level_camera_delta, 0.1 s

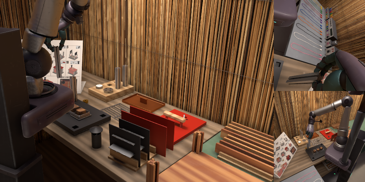R -354 342 1298, -10 96 26, -93 0 -36, 16, tips 15 32 124, 23 63 125, 5 63 125, -10 43 56, -22 42 51. Base. Camera 654, 1 39 92, 100 -2 0

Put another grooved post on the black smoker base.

R465542456499477500485t503528488i498484494m500487495r500500500l500500500 B500500500
